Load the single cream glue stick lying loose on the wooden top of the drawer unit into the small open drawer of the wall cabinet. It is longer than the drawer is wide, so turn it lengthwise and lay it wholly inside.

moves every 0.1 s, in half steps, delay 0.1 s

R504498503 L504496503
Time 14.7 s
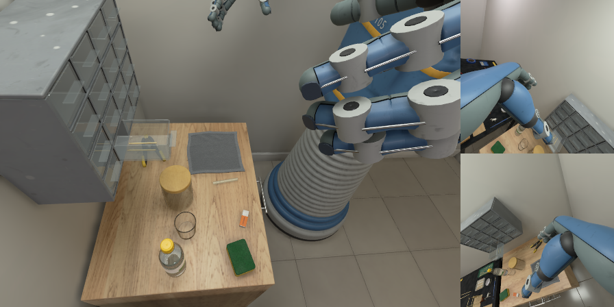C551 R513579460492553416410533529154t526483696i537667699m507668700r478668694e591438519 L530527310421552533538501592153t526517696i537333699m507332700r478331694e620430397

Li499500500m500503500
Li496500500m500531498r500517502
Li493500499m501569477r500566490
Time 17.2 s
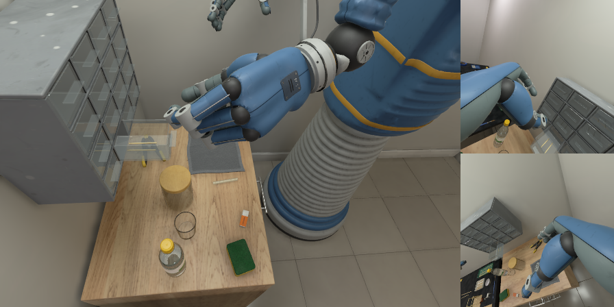C551 R513579461492553416410533529154t526483696i537667699m507668700r478668694e591437519 L483572333414550514527520594036t527474697i531393679m511430620r482436607e581455391

L515608559505484482500t501489483e459546489
L522604560507484481500t501490489e462544500
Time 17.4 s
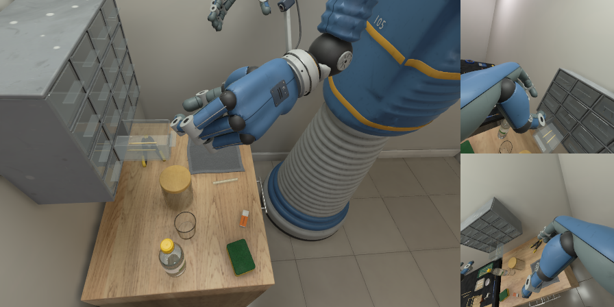C551 R513579461492553416410533529154t526483696i537667699m507668700r478668694e591437519 L483583338416553510523519596026t529466687i531397679m511430620r482436607e577460391

L531602559507484481500t501492496e465544492
L537602558507484479500t501494499e469546495
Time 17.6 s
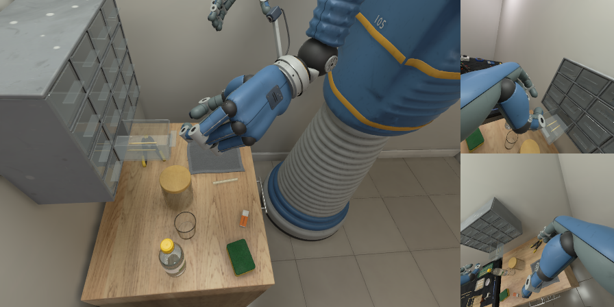C551 R513579461492553416410533529154t526483696i537667699m507668700r478668694e591437519 L486596345419559504516515597018t529458676i532397679m511430620r482436607e572466392

L542600555507484477500t500504502i500503499m500500499r500500499e468544480
L545596556508486476500t500497500i500501500m499500500r500500499e470544492
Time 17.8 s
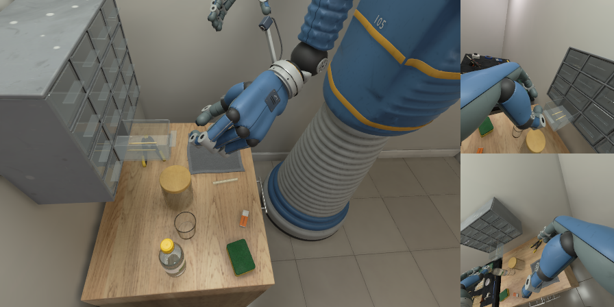C551 R513579461492553416410533529154t526483696i537667699m507668700r478668694e591437519 L489607350423564500511513599014t530454676i532398679m511430620r482435607e569470391

L550594553509484478500m499500500r500500501e470546497
L551594555509484478500i500499500r500500501e467552483
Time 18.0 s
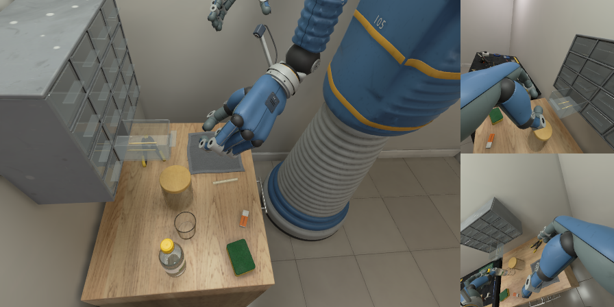C551 R513578461492553416410533529154t526483696i537667699m507668700r478668694e591437519 L493614354427568498507511599016t530457677i532399678m511430619r482435606e568472391

L555596553508484476500e466556481
L551594551508486476500m501500500
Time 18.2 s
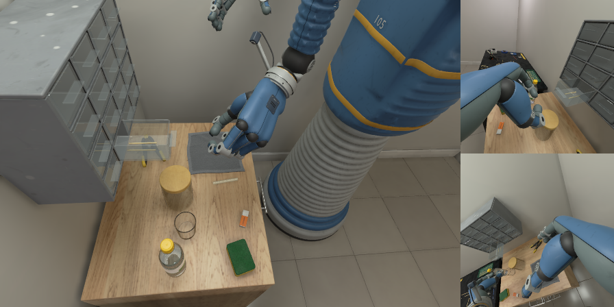C551 R513579461492553416410533529154t526483696i537667699m507668700r478668694e591437519 L499626360433574495500507600012t530452676i532398678m510430619r482435607e564479390

L550596549509486478500
L549596547509486478500
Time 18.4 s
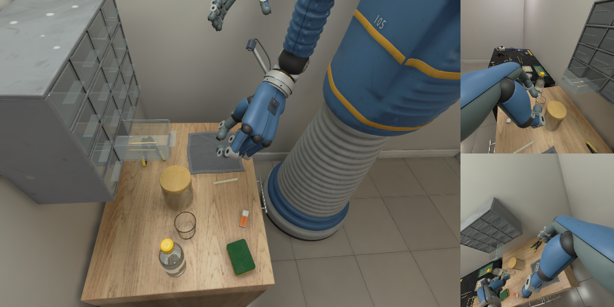C551 R513579461492553416410533529154t526483696i537667699m507668700r478668694e591437519 L504635365439579493495505600011t530452676i532398678m511430619r482435607e561485392

L549600547507486479500
L548602544507486479500
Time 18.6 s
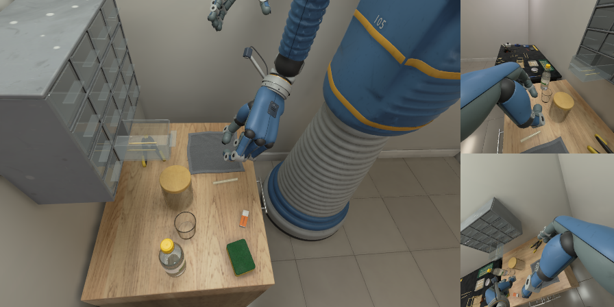C551 R513579461492553416410533529154t526483696i537667699m507668700r478668694e591437519 L508643368444582492492504600011t530452676i532398678m511430619r482435607e560488393

L544606541508488480500
L540606536507488483500
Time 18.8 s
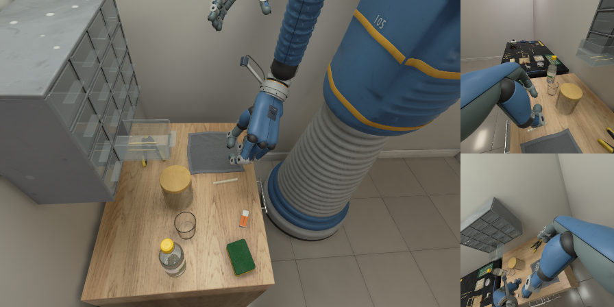C551 R513579461492553416410533529154t526483696i537667699m507668700r478668694e591437519 L513653373450586491487503599011t530452676i532398678m511430619r482435607e557496394

L536606534506490486500
L531602527506492488500
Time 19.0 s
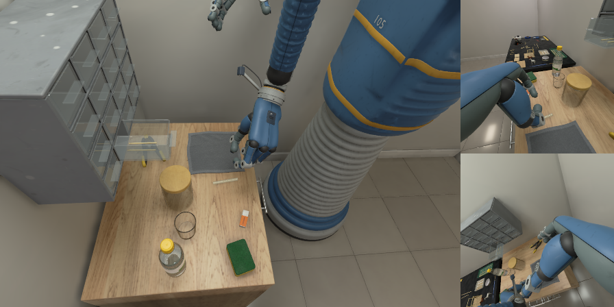C551 R513579461492553416410533529154t526483696i537667699m507668700r478668694e591437519 L517664376455589490482502598011t530452676i532398678m511430619r482435607e554504394

L525592519505494491500
L518582514505496493500e486586471
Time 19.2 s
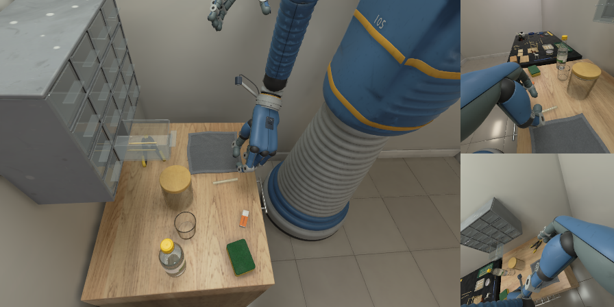C551 R513579461492553416410533529154t526483696i537667699m507668700r478668694e591437519 L520674379460591490479502598011t530452676i532398678m511430619r482435607e552514395

L513570509e489582463
Re492510511 L508558503503500496500e493570468
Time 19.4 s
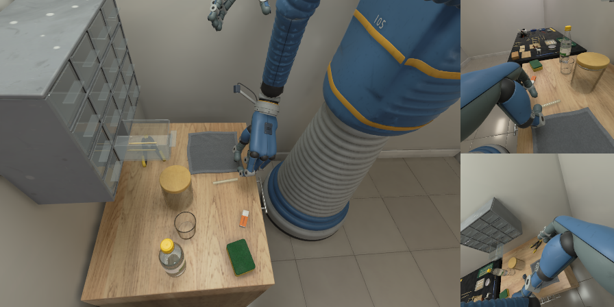C551 R513579461492553416410533529154t526483696i537667699m507668700r478668694e591437519 L522685381463592490477501597011t530452676i532398678m511430619r482436607e551526392

L505540502
hold
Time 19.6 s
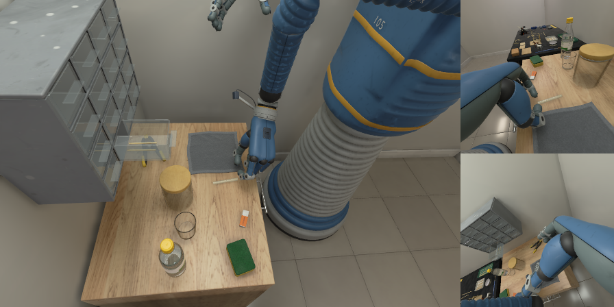C551 R513579461492553416410533529154t526483696i537667699m507668700r478668694e592438519 L523690382464593490477501597011t530452676i532398678m511430619r482435607e550531391

hold
hold
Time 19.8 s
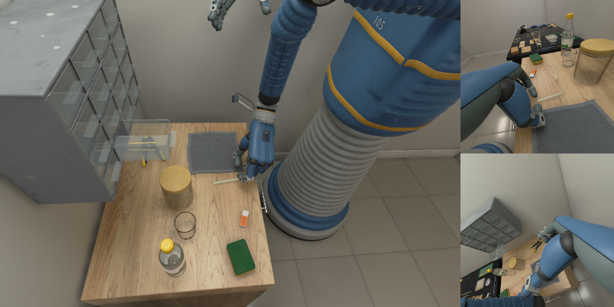C551 R513578461492553416410533529154t526483696i537667699m507668700r478668694e592437519 L523692382464593490477501597011t530452676i532398678m511430619r482435607e550531391

hold
L501498497
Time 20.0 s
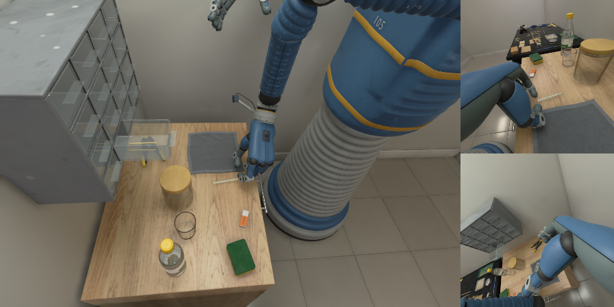C551 R513579461492553415410533529154t526483696i537667699m507668700r478668694e592438520 L523692382463593491477501597011t530452676i532398678m511430619r482435607e550531391

L501496497
hold
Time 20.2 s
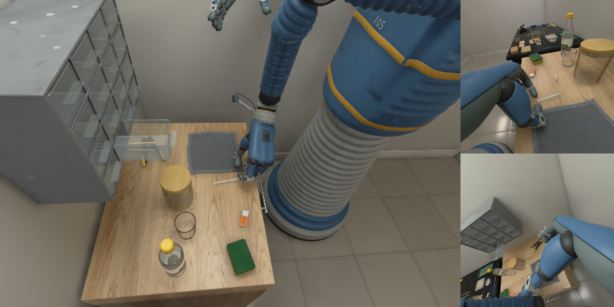C551 R513579461492553415410533529154t526483696i537667699m507668700r478668694e591438520 L523692382464593491477501597011t530452676i532398678m511430619r482435607e550531391

hold
L504496500
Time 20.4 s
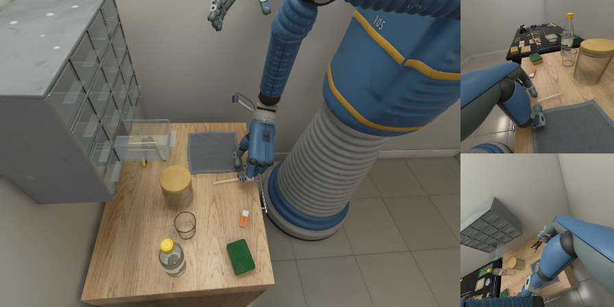C551 R513579461492553415410533529154t526483696i537667699m507668700r478668694e591438520 L523691381464593491477500597011t530452676i532398678m511430619r482435607e550531391

hold
hold
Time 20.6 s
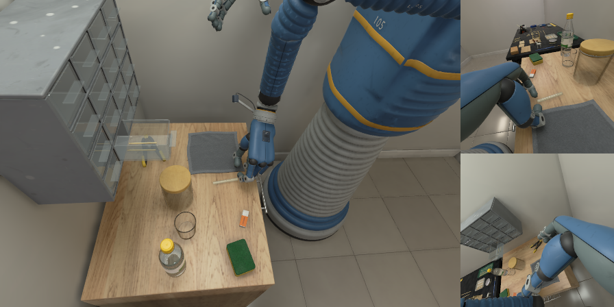C551 R513579461492553415410533529154t526483696i537667699m507668700r478668694e591438520 L523691381464593491477500597011t530452676i532398678m511430619r482435607e550531391

L495506485
L491516471t500496499i500504499m500500499r500500498
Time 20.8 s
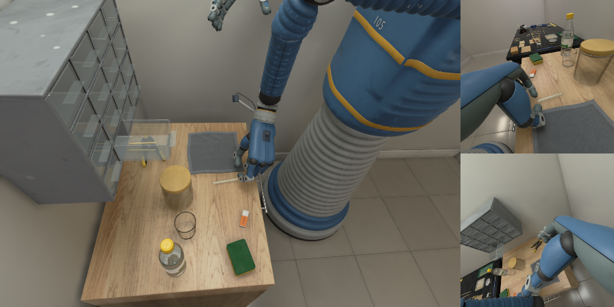C551 R513579461492553415410533529154t526483696i537667699m507668700r478668694e591438520 L523691381464593491477500597011t530452676i532398678m511430619r482435607e550530391

L489528468t500497499i500503500m499500500r500500499
L494532478503500501500t500495498i500505498m500500499r500500498
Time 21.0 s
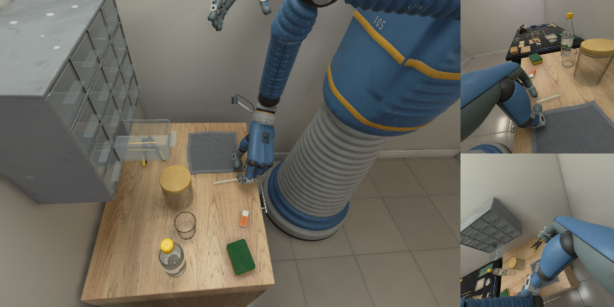C551 R513579461492553415410533529154t526483696i537667699m507668700r478668694e591438520 L521693378464593491477501597008t530450676i532400678m511430619r482435606e550533389

L498528487t499500500i500501500m500500501r500500501
L501520493t500498499i501504499m500500499r500500499
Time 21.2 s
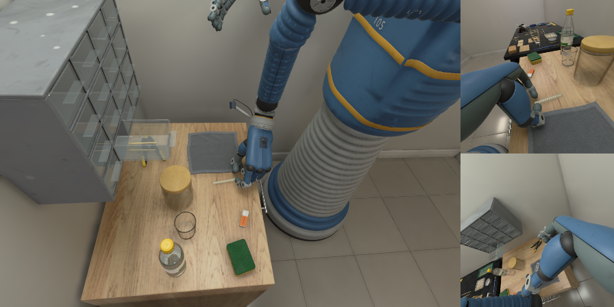C551 R513579461492553416410533529154t526483696i537667699m507668700r478668694e591438520 L521696377464593491477500597006t530448675i532401678m511430619r482435606e550535388

L502508499t500501501i500499501m500500501r500500501
L503502501t500501501
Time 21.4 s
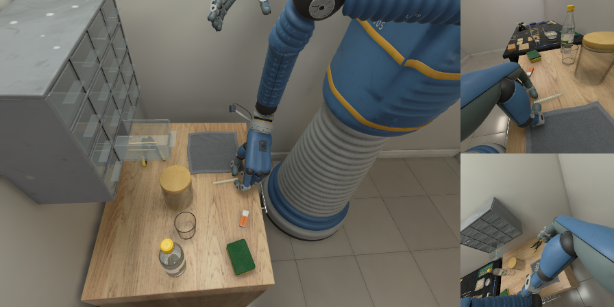C551 R513579461492553416410533529154t526483696i537667699m507668700r478668694e592438520 L520699376463593492477500597005t529448675i532402677m511430619r482435606e550537388

hold
hold
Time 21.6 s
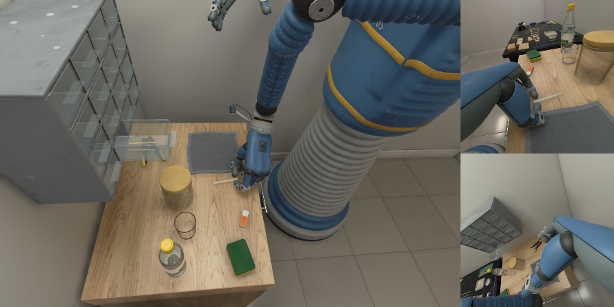C551 R513579461492553415410533529154t526483696i537667699m507668700r478668694e592438520 L521699376463593492477500597005t530447675i532402678m511430619r482435606e550537388

Lt500497501i500503501
Lt500496501i500504501
Li500505500
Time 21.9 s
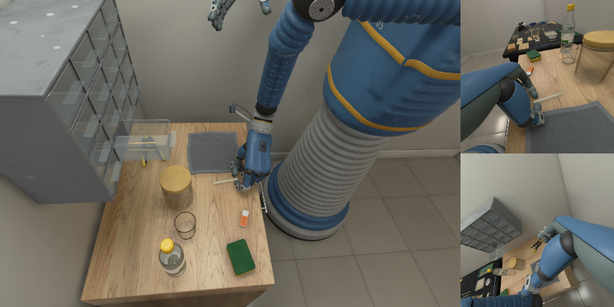C551 R513579461492553415410533529154t526483696i537667699m507668700r478668694e591438520 L521699376463593492477500597005t530447676i532402678m511430620r482435606e550537388

Lt499497500i500505500
Lt499497500i500505500
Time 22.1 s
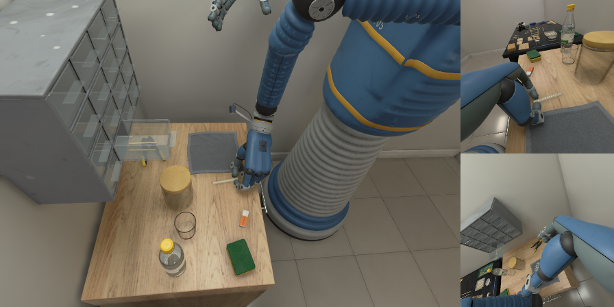C551 R513579461492553415410533529154t526483696i537667699m507668700r478668694e591438520 L520699376463593492477500597000t530444676i532405679m511430620r482435606e550537388

Li501505500
Lt500497500i501505500
